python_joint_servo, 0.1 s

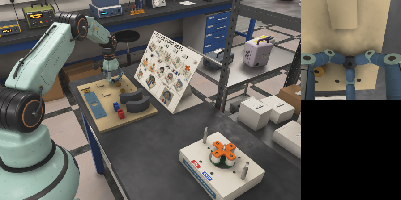R joints -30 58 61 -4 55 -7, 553 327 14, 0 0 -100, 78 62 0, 21, tips 0 -20 132, 14 8 132, -16 8 132. Torso joints 302. Base. Camera -112 -650 691, 58 58 -58, 70 -72 -3
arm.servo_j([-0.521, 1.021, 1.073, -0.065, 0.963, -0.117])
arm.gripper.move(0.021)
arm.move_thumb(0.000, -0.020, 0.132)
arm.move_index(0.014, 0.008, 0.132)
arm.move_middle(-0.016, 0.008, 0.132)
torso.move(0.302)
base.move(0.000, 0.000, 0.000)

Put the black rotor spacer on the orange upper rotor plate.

arm.servo_j([-0.521, 1.019, 1.073, -0.065, 0.964, -0.117])
arm.gripper.move(0.005)
arm.move_thumb(0.000, -0.016, 0.129)
arm.move_index(0.006, 0.004, 0.126)
arm.move_middle(-0.009, 0.005, 0.127)
